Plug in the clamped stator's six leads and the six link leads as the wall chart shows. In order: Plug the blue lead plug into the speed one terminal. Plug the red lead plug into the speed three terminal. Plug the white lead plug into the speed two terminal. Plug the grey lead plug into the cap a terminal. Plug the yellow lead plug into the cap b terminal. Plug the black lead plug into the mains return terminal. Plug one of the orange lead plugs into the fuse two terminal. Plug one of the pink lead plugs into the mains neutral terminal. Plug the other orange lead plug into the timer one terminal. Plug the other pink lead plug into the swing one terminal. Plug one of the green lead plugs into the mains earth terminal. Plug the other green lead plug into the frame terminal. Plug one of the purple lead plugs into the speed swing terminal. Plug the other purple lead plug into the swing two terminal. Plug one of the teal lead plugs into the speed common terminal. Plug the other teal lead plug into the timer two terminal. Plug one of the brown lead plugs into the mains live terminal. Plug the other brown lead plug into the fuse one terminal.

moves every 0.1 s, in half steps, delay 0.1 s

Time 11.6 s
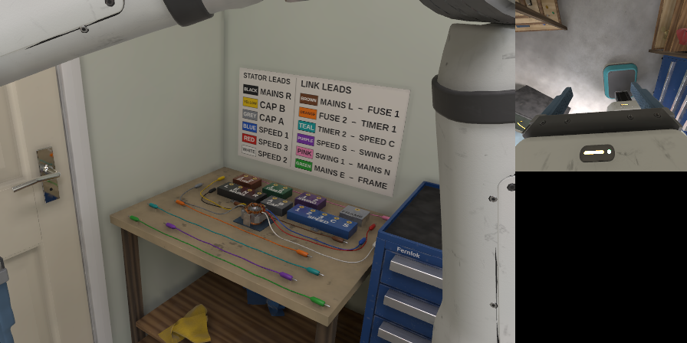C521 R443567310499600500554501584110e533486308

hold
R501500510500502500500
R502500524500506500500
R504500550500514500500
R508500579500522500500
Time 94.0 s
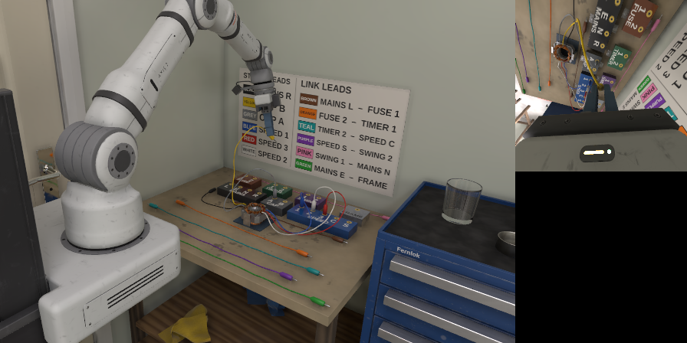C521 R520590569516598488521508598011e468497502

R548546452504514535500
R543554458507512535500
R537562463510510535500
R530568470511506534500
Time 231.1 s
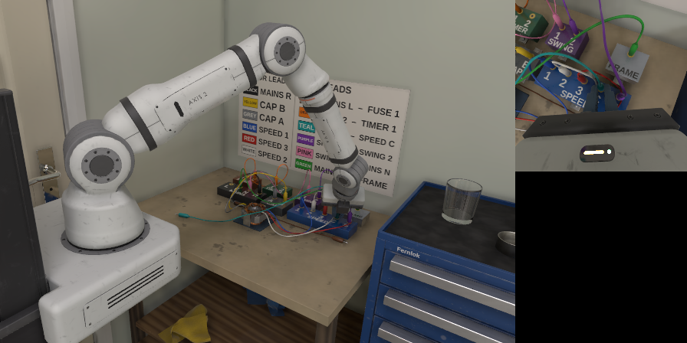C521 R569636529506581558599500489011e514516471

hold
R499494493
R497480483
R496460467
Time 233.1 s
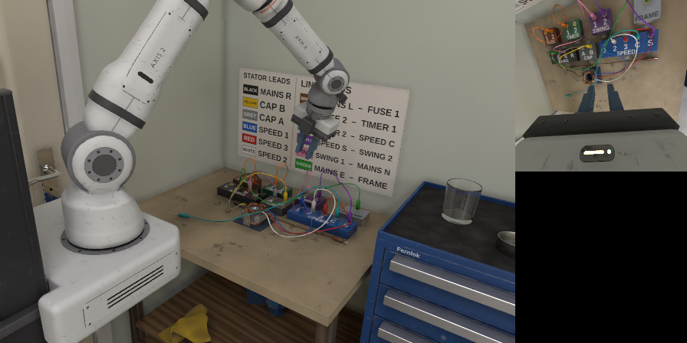C521 R538587518483593531575533443023e481479462

R402498518483522525500
R404500519484522524500
R404504519484522524500
R407508519483522525500
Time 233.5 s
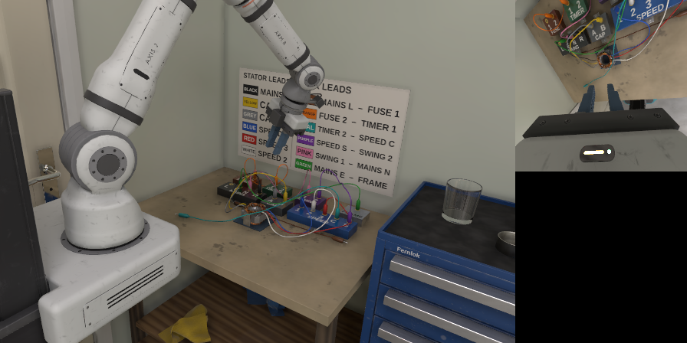C521 R515586522469592524555537425023e474476465

R405514521484524527500
R408522521484524527500
R409528519483522525500
R414536518484522524500
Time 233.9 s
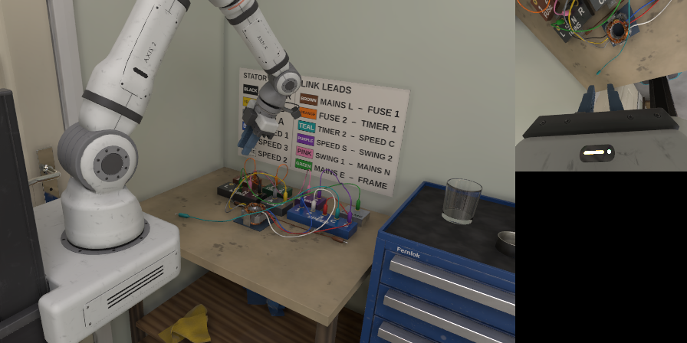C521 R497588526458588520536537414023e470476469

R419548518484524524500
R431560515484524527500
R443572514484522527500
R458580511484522524500
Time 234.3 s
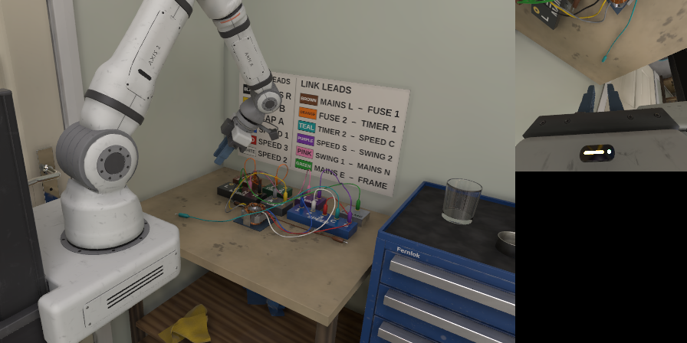C521 R478599531443581517512529405023e471480477

R467584507484524524500
R476586504484524524500
R482586504484522524500
R486578503484522524500
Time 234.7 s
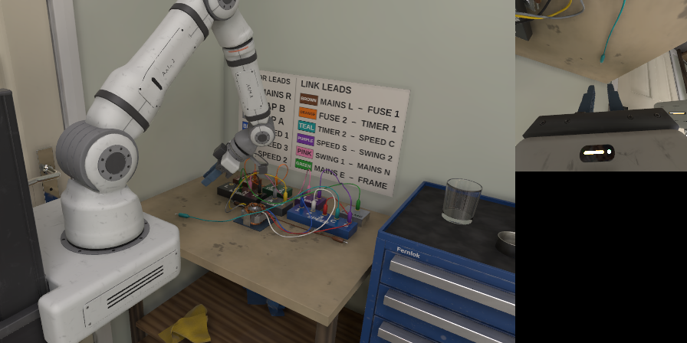C521 R470617533432571519491518402023e481494489

R489564503484524524500
R493546501487520521500
R496528501490514516500
R497516500494508508500
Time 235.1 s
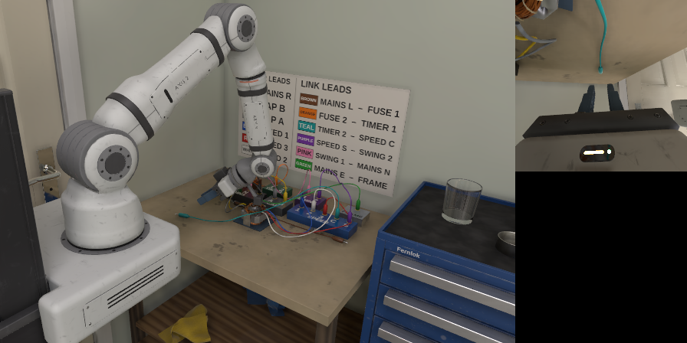C521 R468631533424561523474503404023e490509496

R499506501497504503500
hold
R500498500
hold
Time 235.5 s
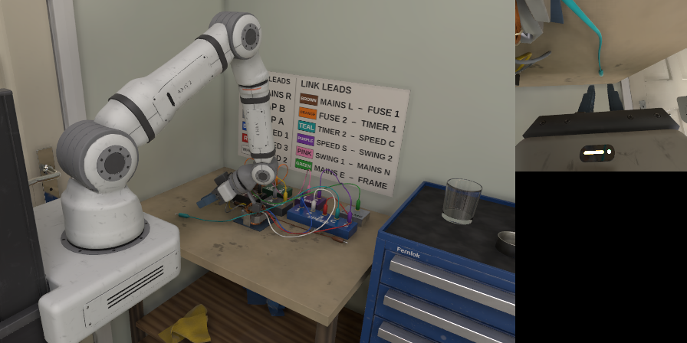C521 R467633534422558524470499405023e492512497

hold
R482504504
R462512510500502500500
R445524515
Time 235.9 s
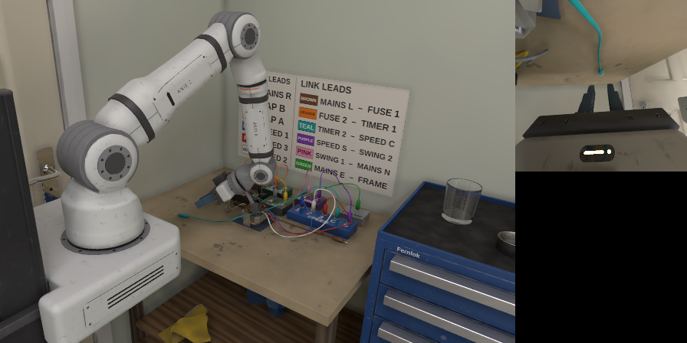C521 R465634534423558524470500405023e491512498

R442536518500502500500
R455542514
R473540507
R489530503503502500500
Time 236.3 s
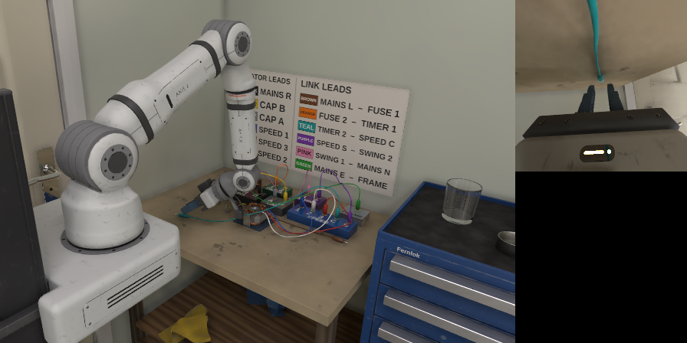C521 R454641538423558525469499405023e487516505

R496520501
R499510501500500500500
R500502500
hold
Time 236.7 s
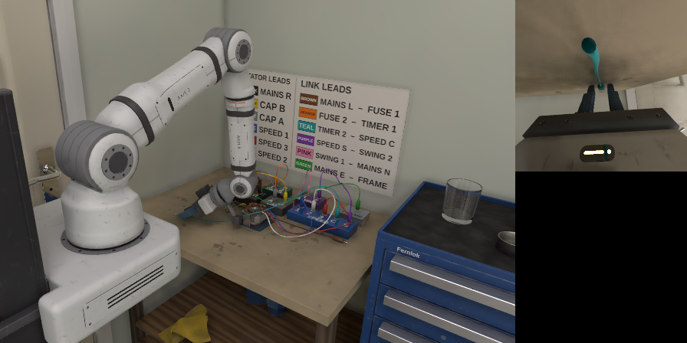C521 R454645538423558526468500405023e487521507

R499498499500500500477
hold
R500500500
hold
hold
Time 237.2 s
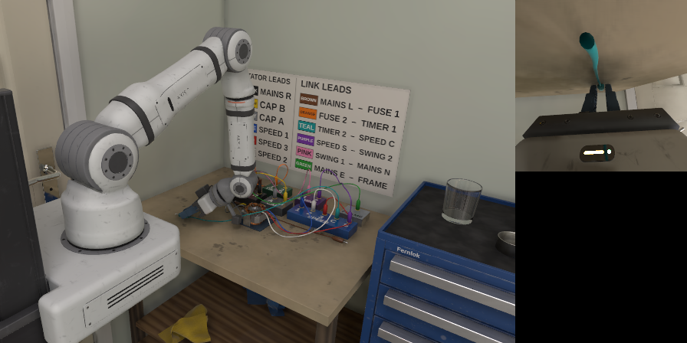C521 R453645538423558526468500405012e487521507

hold
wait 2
R500492500
R500480500
R501460499504496496500
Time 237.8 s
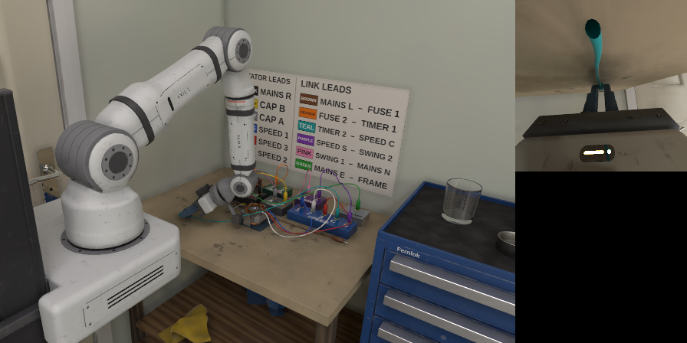C521 R454644538423558526468500405011e487520507

R504444499509490492500
R507432501513484487500
R513426504516478482500
R517422506518474479500
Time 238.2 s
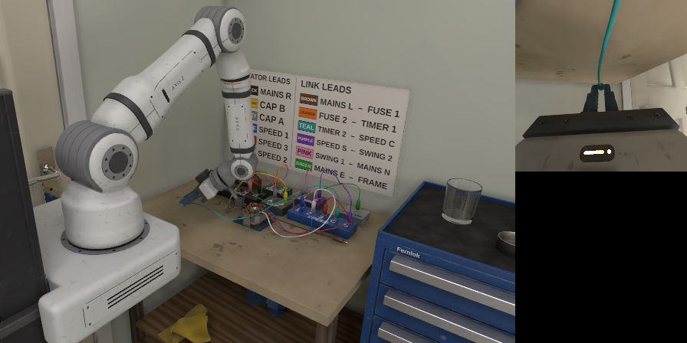C521 R454634538425561524475507403011e483509503

R521422507520472480500
R525424511520474480500
R532426516518474479500
R537430517518474479500
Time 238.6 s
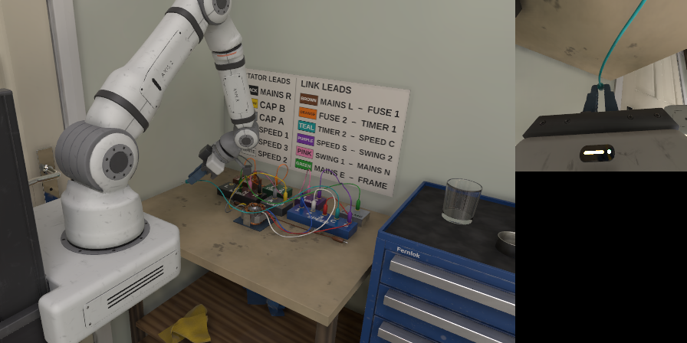C521 R459617540431569520496523403011e475494494

R540432520520474480500
R547436524520474480500
R551440526518474479500
R556448528518474479500
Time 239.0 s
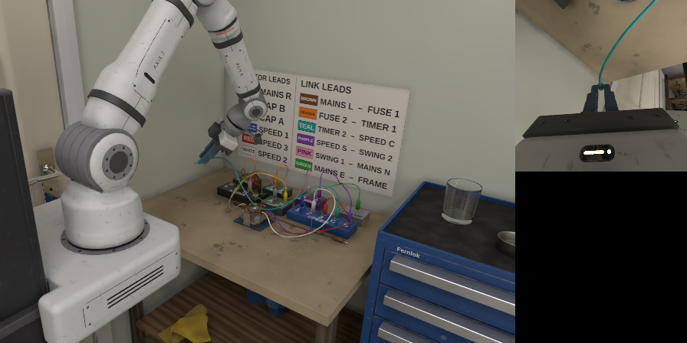C521 R469601544440578517522537410011e470485486

R561452530520474480500
R565458534521474479500
R569464536521474479500
R571474537518474479500
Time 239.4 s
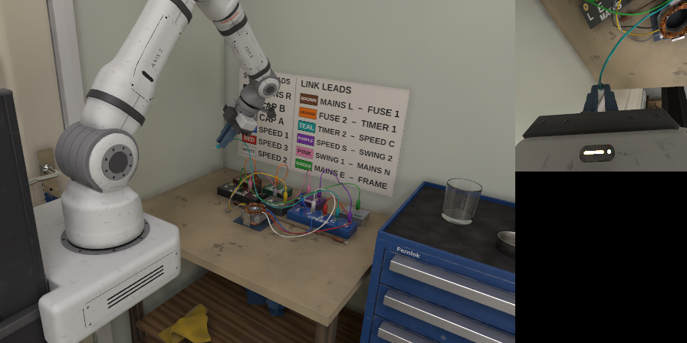C521 R482591551449584518545544422011e469483483

R573482540518474479500
R575488541521474479500
R575496541521474479500
R576504540521476479500
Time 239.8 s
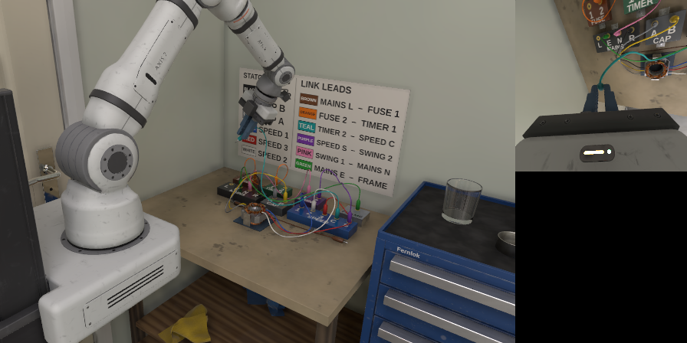C521 R498587559459588522566546440011e473486485

R575514541518476479500
R573522540518474479500
R571530540521474479500
R566538538521474479500
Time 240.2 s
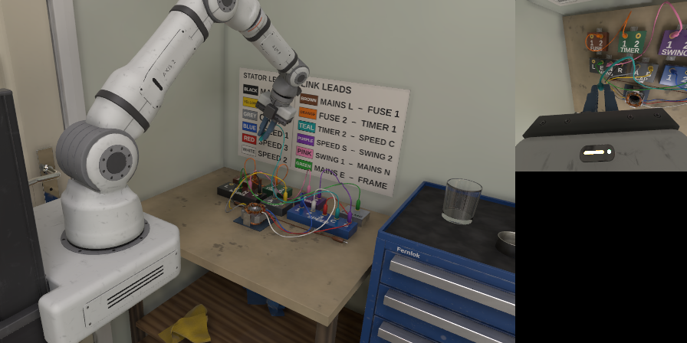C521 R514591568468591527582541460011e479493489

R561546536521474479500
R556554531520476477500
R551560528520476477500
R541566524521474479500
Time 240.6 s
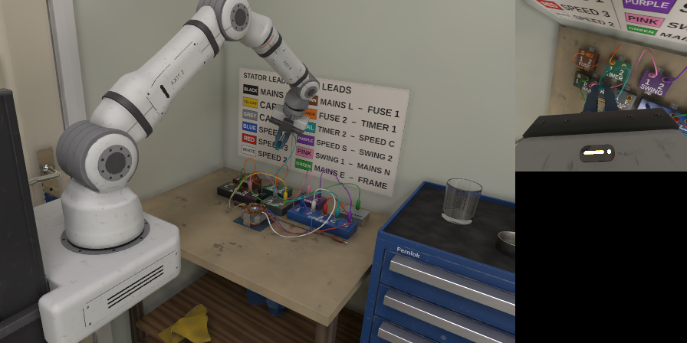C521 R527601575476590535593531483011e486502494

R534572520521474479500
R527574516521476479500
R518572513520476477500
R511564509518474479500
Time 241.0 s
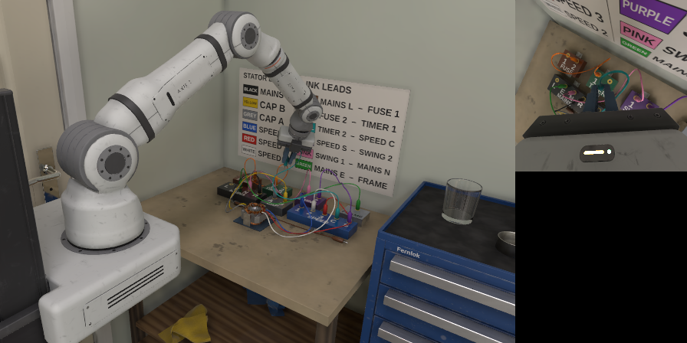C521 R534616580483588545598517505011e491511497

R506552506520474480500
R503534503516480485500
R500520500510488487500
R500506500504494493500
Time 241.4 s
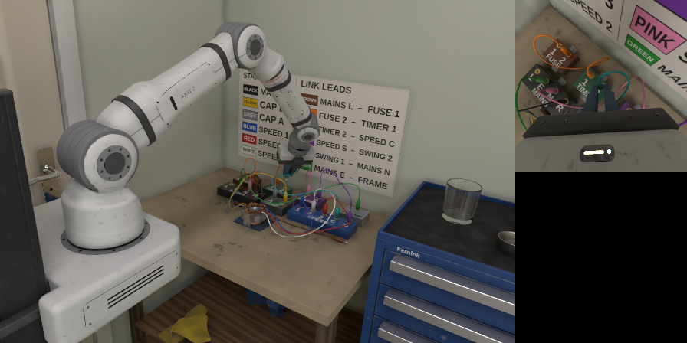C521 R535626581486584553598503522011e494517499

hold
hold
R499510501504496499500
R499520504506492497500
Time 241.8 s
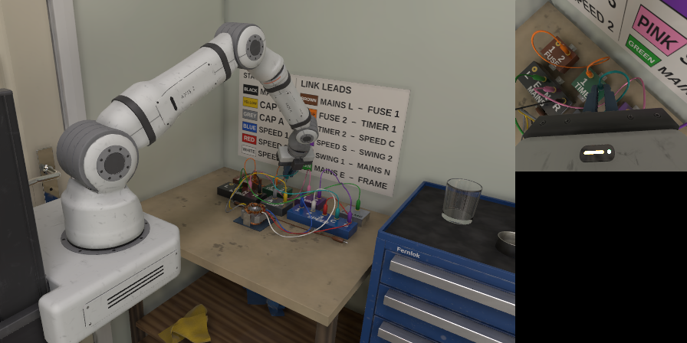C521 R535627581487583554597500524011e494517499

R500522503503492497500
R500516503
R497510506
R496510507
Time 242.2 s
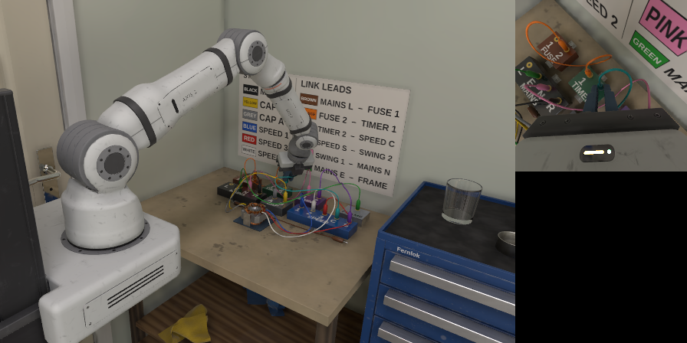C521 R535631582486582555596498528011e496521500

R497510508
R499508507
R500508503
R500510500
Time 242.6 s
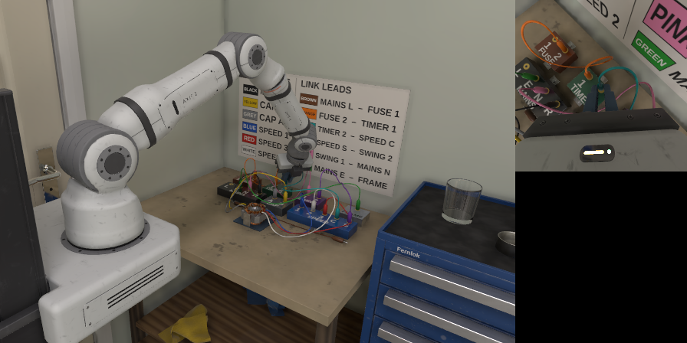C521 R535633583486582555596498528011e496523501

R500520500
R500524500
R500530500
R500532500
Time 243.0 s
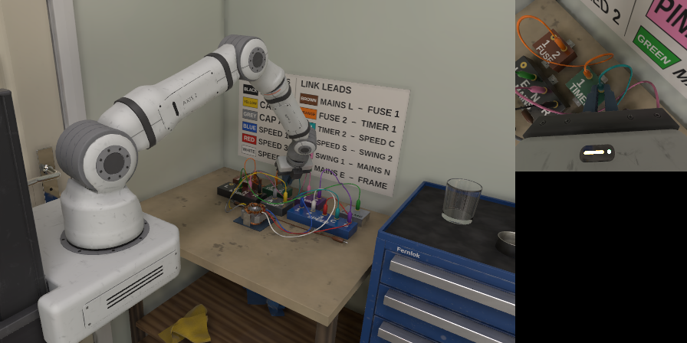C521 R535635583486582556596498528011e496524502

R500532500
R500530500
R500520500
R500504500
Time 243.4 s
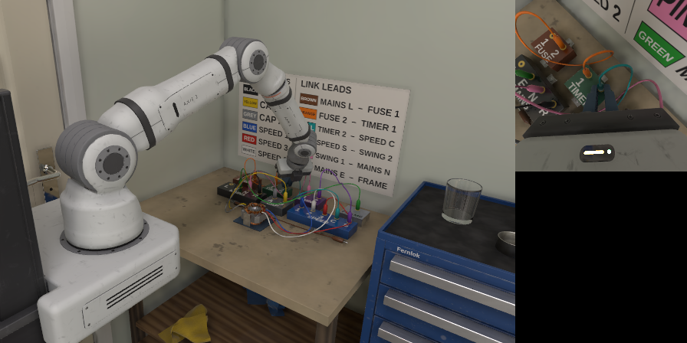C521 R535636583485581556596498528011e497526502

R500498500
R500496500
hold
hold
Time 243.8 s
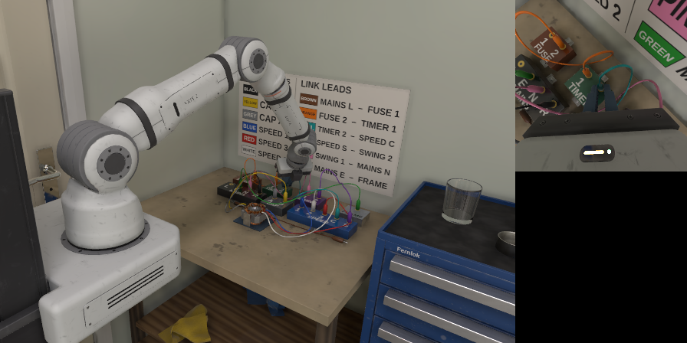C521 R535636583486582555596498528011e496525502

R501496501500500500512
hold
hold
R499500499
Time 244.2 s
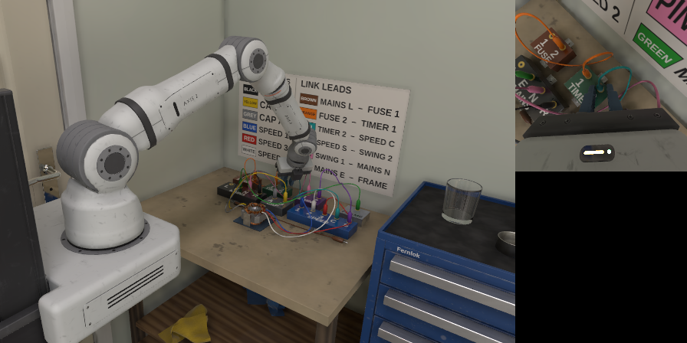C521 R535636583486582555596498528023e496525502

R501492493
R503478483
R507458467
R511440455
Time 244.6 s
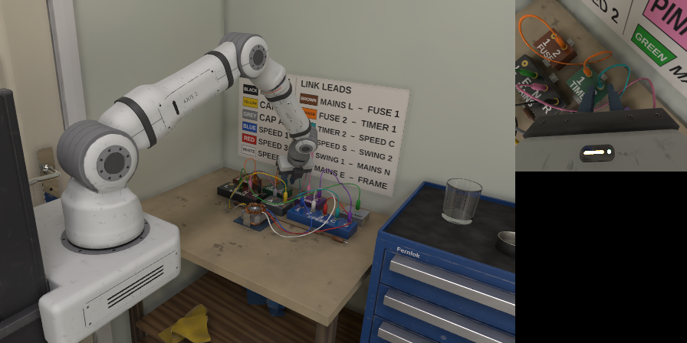C521 R535634582486582555596498528023e496523501

R510430456499498499500
R509430469494496494500
R506424480486492489500
R506412477479486484500
